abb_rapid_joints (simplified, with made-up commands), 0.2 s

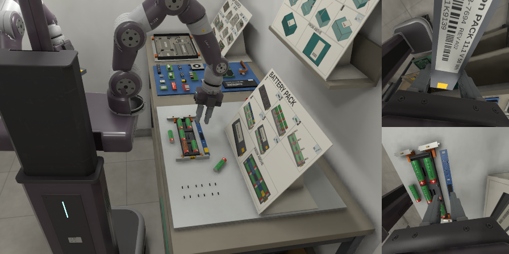R joints 80 10 29 113 -7 40 98, 89 -457 86, -11 18 -98, 13 -97 -20, 24. L joints 2 31 24 81 22 56 -132, 472 131 87, -15 -31 -94, 90 -43 0, 59. Torso joints 686. Base. Camera -861 -362 781, 79 -4 -61, -3 -100 4
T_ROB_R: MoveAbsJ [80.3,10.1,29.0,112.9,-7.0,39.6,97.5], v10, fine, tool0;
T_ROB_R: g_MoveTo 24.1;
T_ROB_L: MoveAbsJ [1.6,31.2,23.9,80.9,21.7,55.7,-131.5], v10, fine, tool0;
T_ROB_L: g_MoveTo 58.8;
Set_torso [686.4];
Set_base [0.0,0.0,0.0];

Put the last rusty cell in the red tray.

T_ROB_R: MoveAbsJ [87.8,4.7,32.6,120.2,-13.2,32.2,96.0], v300, fine, tool0;
T_ROB_L: MoveAbsJ [1.6,31.1,23.9,81.0,21.7,55.6,-131.5], v10, fine, tool0;
T_ROB_L: g_MoveTo 48.8;
Set_base [0.1,0.0,0.0];
